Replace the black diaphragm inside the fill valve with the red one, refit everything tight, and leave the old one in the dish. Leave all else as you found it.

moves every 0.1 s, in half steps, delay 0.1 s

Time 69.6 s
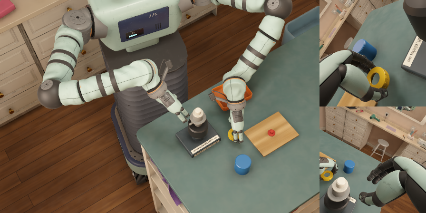C558 R500832452529594517550500413025t514520604i518555604m503559604e402800454 L544883457500600501483499599040t513487604i518435605m503435606e578794525

R546496529484500528500
R532504523485500524500
R518512514487500520500
R506514507492500514500t500499500
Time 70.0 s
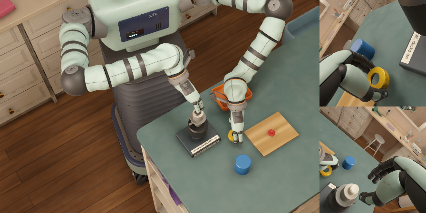C558 R509832457510599506550500413031t513518604i518561605m503562605e421789457 L544885457500600500486500599040t512487604i518434605m503435606e578795525

R501512503494500508500
hold
hold
hold
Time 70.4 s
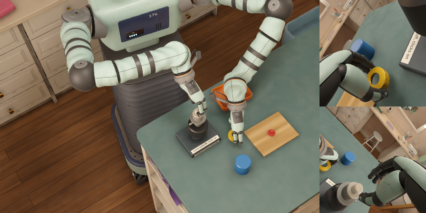C558 R510835458500600500550500413032t513517604i518562605m503562605e426787459 L544885457500600500485500599040t512487604i518434605m503435606e578795525

hold
hold
R495498502
L497496501
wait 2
L495510502500502500500
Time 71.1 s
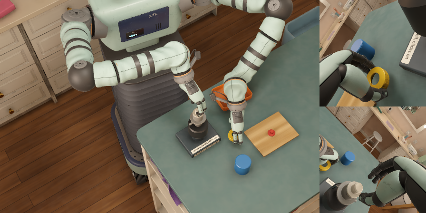C558 R510835458500600500550500413032t513517604i518562605m503562605e426787459 L544884457500600500485500599040t512487604i518434605m503435606e578795525

L494524504t501491499i500506499m501503499
L496524505t500497500i500502500m500501500
L498518504t500501500i500499500m500499500
L499508502t500501500i500499500m500499500
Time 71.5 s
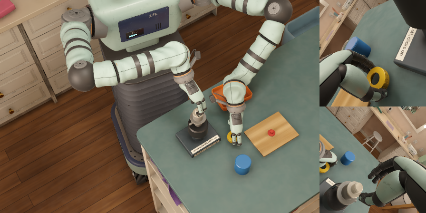C558 R510835458500600500550500413032t513517604i518562605m503562605e426787459 L544889457500600500486500599041t513488604i518434605m503434605e579798525

L497500501t500502500i500498500m500498500
Lt500502500i500497500m500497500
Lt500505500i500494500m500492500
Lt500507500i500493500m500488500
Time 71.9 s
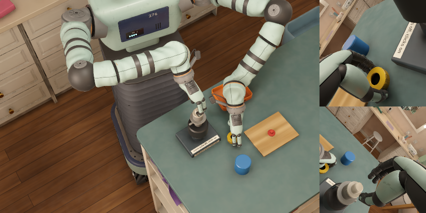C558 R510835458500600500550500413032t513517604i518562605m503562605e426787459 L544890457500600500486500599045t512490605i518432605m503433605e579800524

Lt500507500m500488500
Lt500504500i500497500m500490500
R499502502
R503510503
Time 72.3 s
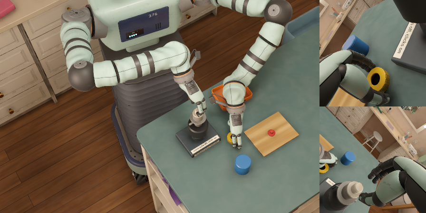C558 R510835458500600500550500413032t513517604i518562605m503562605e426787459 L544890457500600500486500599061t512497605i518425605m503422605e579800524

R505518504 Lm500499500
R503526503 Lm500501500
R501526503t500505500i500496500m500495500
R499520502 Lm500502500
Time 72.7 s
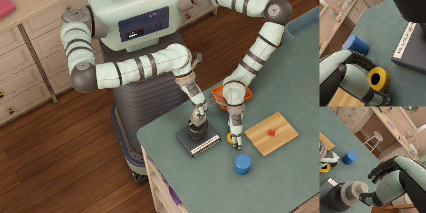C558 R511839458500600500549500413032t513517604i518562605m503562605e427789458 L544890457500600500486500599063t512497605i518425605m503420605e579800524

R497512501t500505500i500496500m500495500 Lm500503500
Rt500504500i500496500m500495500 Lm500504500
Rt500504500i500496500m500495500
Rt500504500i500496500m500495500 Lm500503500
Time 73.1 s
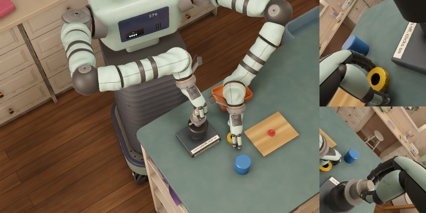C558 R511843458500600500550500413022t513522604i518557605m503557605e428791458 L544890457500600500486500599062t512497605i518425605m503422605e579800524

Rt500504500i500496500m500495500 Lm500503501
Rt500499500m500495500
Rt500501500i500499500m500499500
Rt500506498i500498499m500499499
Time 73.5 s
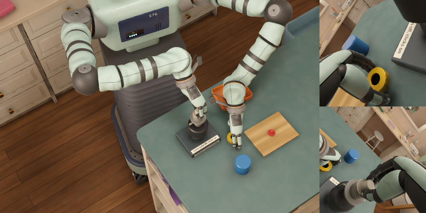C558 R511843458500600500550500413016t513524605i518554605m503551606e428791458 L544890457500600500486500599060t512497605i518425605m503424605e579800524

Rt501512497i500495499m500499499
R499492502t501515496i499493498m500496498
R499476502t501512497e502500501
R492462503t501512497i499491498m500495498 Lm501502500
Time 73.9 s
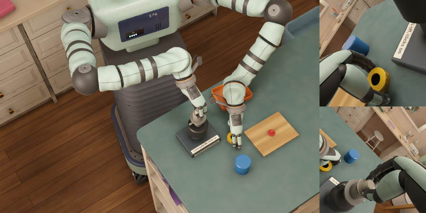C558 R511843458500600500550500413014t513526604i518554605m503552606e428791458 L544890457500600500486500599060t512497605i518425605m503424606e579800524

R478454506i500491497
R457460514m501495498
R430480520 L497498503502500501500
R411496524
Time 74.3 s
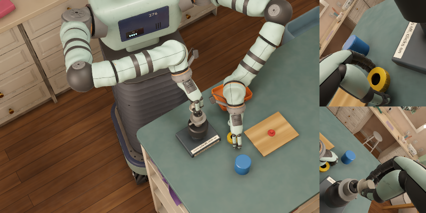C558 R507834460500600500550500413013t513526605i518553605m503551605e423786458 L544890457500600500486501599060t512497605i518425605m504425605e579800524

R404502526
R406502527 Lm499501500
R410502526
R417502525
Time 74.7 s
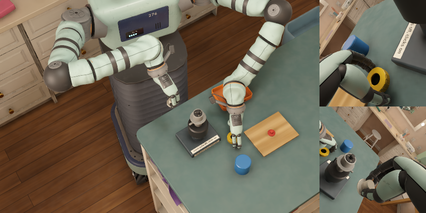C558 R487834465501600499550499413014t513526605i518553605m504551605e406784458 L543890457500600500486500599060t512497605i518425605m504425605e579799524

R430502520e439510506
R447500516e454510506
R465500511e465500506
R479500508e481500505 Lm500500499
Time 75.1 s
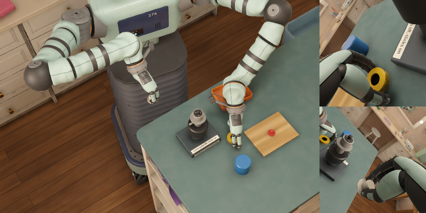C558 R472835469501600499550499413014t513526605i518553605m504551605e392785459 L543890457500600500486500599060t512497605i518425605m503425605e579800524

R491498505
hold
Lm500499500
Lm500499501
hold
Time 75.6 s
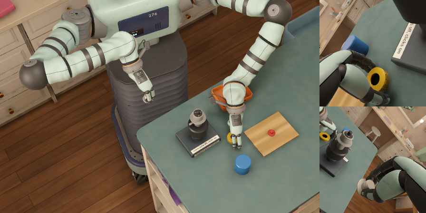C558 R470835470500600500550500413014t513526605i518553605m504551605e390785460 L543890457500600500486500599060t512497605i518425605m503425604e579800524

L499496502
L499482502
L499464502t500498500i500502500m500502500
L496438500500498500500t500492500i500508500m500508500
L491416500500494500500t500488500i500512500m500512500e490438513
